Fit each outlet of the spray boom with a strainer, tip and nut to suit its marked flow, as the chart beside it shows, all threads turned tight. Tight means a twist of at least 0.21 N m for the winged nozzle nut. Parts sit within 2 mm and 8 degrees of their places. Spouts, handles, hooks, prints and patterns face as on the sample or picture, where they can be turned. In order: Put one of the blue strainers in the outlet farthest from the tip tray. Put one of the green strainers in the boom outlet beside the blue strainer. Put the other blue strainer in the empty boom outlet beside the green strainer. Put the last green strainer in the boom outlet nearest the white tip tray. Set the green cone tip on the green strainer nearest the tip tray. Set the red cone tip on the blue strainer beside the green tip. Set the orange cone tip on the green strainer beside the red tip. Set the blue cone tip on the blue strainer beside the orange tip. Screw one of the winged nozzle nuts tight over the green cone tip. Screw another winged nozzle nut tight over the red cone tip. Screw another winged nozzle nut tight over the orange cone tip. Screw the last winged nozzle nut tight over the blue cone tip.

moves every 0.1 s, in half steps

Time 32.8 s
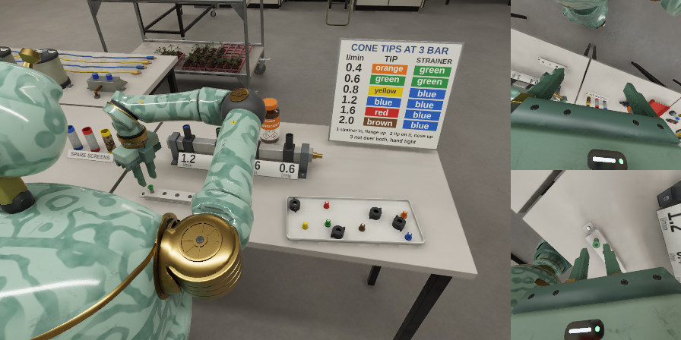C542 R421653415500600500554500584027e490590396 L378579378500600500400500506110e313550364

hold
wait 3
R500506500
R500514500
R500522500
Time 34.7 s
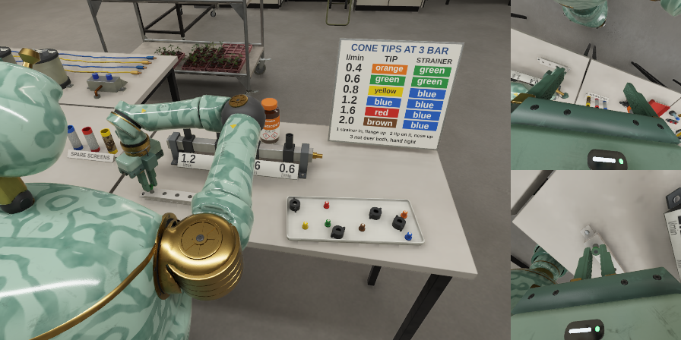C542 R421660415500600500554500584015e490594397 L378579378500600500400500506110e313550364

hold
hold
R500476500
R500452500
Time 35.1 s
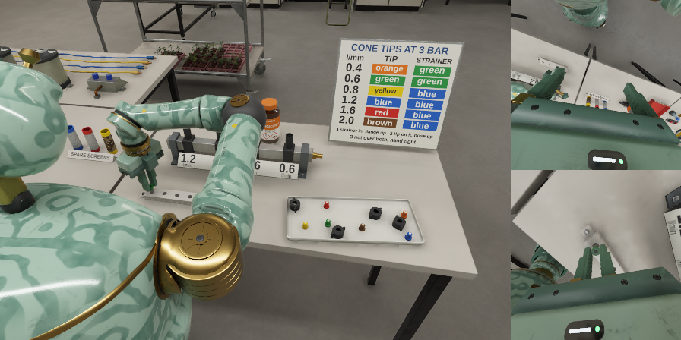C542 R421658415500600500554500584015e490593396 L378579378500600500400500506110e313550364

R501438498
R506434499
R530428506
R560426515
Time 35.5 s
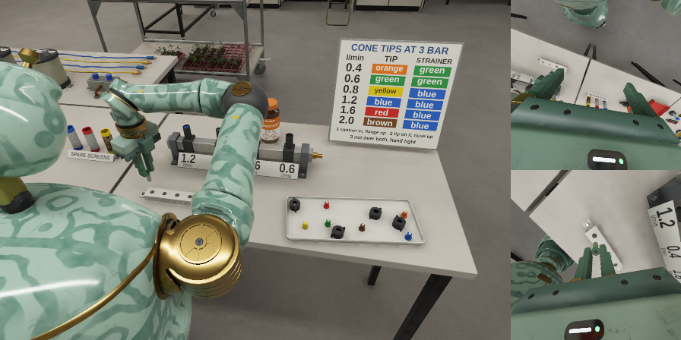C542 R423644415500600500554500584015e492584394 L378579378500600500400500506110e313550364

R589438523
R606454527
R615468531
R617476532
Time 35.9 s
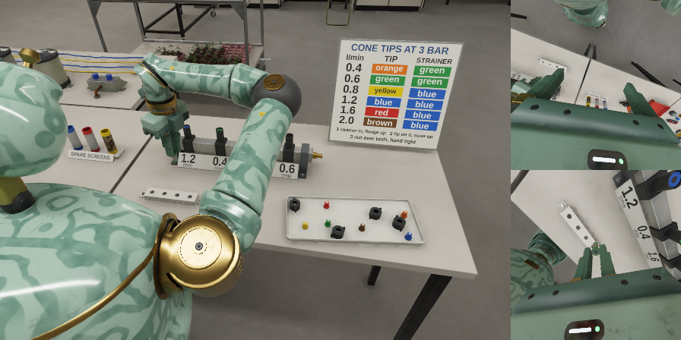C542 R445634421499600500554500584015e508578387 L378579378500600500400500506110e313550364

R618480530
R619482531
R619484531
R618482533
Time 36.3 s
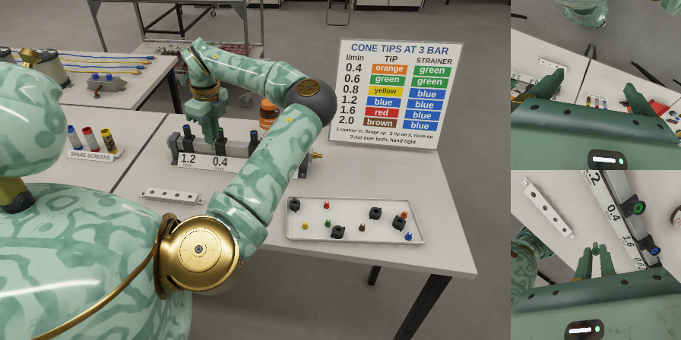C542 R470630428500600500554500584015e522577378 L378579378500600500400500506110e313550364

R619482531
R619482531
R617484532
R615486531
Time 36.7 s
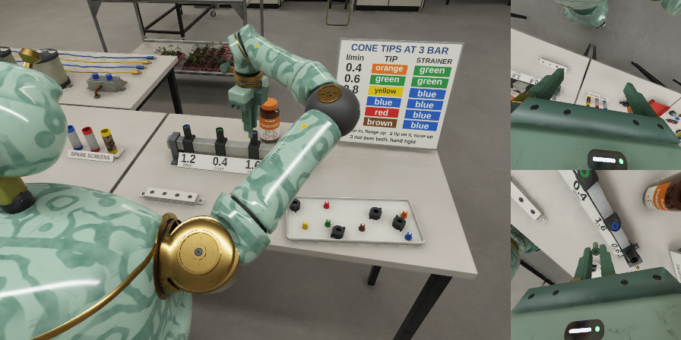C542 R495626435500600499554501584015e529576372 L378579378500600500400500506110e313550364

R604488528501500498500
R592490525
R574494520
R557500515
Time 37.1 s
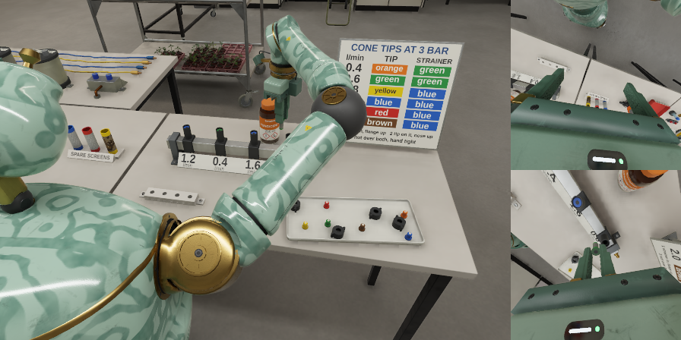C542 R513624439499600499554501584015e531576370 L379579378500600500400500506110e313550364

R532508510
R512512504
R502508501
R500502500
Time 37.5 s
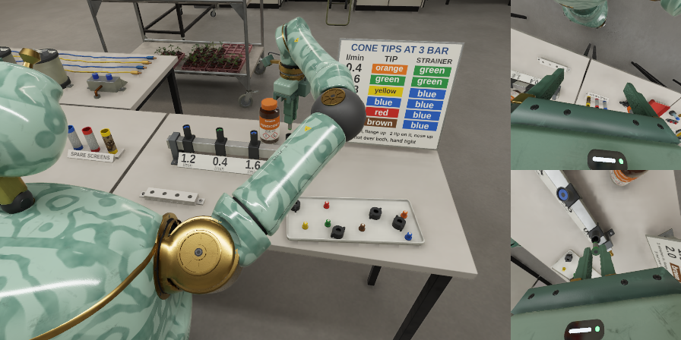C542 R519626441500600499554500584015e531577370 L378579378500600500400500506110e313550364

hold
hold
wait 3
R500510500
R500520500502500501500
